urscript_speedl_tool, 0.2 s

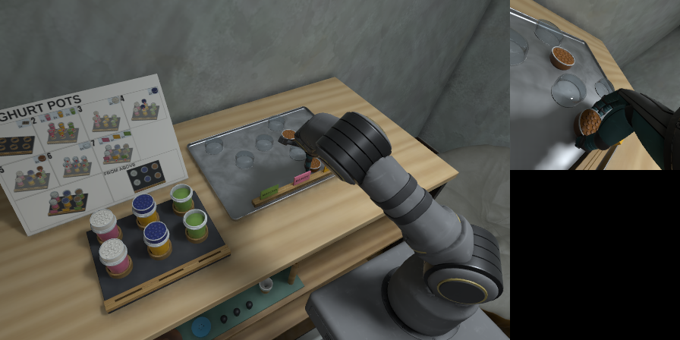R 211 713 703, 0 100 0, 58 0 82, 44, tips 13 8 105, 18 66 106, 3 65 107. Base. Camera 738, 4 73 68, 100 -5 0

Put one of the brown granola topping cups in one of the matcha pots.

speedl(in_tool([0.008, -0.013, -0.037, -0.02, 0.00, -0.05]), a=5)
rq_move(162)
set_thumb([0.000, 0.045, 0.001])
set_index([-0.004, -0.022, 0.000])
set_middle([0.004, -0.012, -0.003])
set_base([0.000, 0.000, 0.00])
